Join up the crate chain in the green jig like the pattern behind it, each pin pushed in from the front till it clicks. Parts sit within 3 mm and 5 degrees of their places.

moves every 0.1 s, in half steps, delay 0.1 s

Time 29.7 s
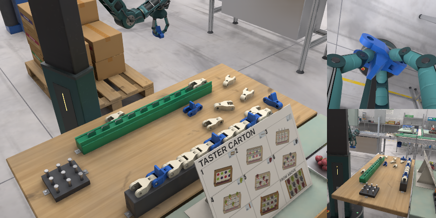C536 R483694716498600503545504411027t500479652i519511652m480511652e442649656

B540497438
B543497432
B545497426
R502500498 B547496423
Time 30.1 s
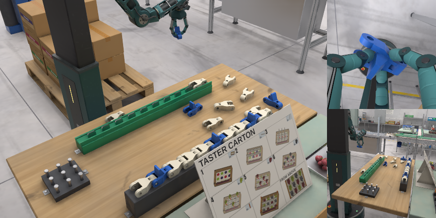C536 R511694710499600504528504404027t500479652i519511652m480511652e461649659

B549496418
B551496417
R502500498 B552496417
B552495415
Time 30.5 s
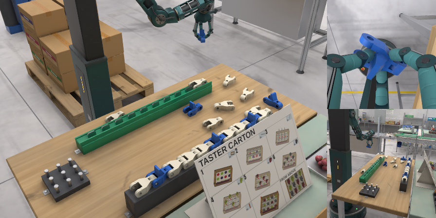C536 R546694696500600504505504400027t500479652i519511652m480511652e484649657

B551495416
B549495419
B548496423
B546496426
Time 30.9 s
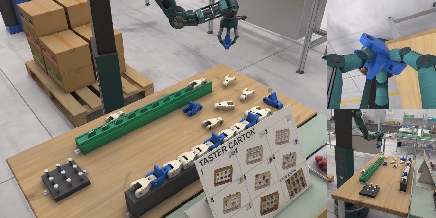C536 R574695675500600504483504402027t500479652i519511652m480511652e508649650

B543496431
B539497436
B536497444
B532498451
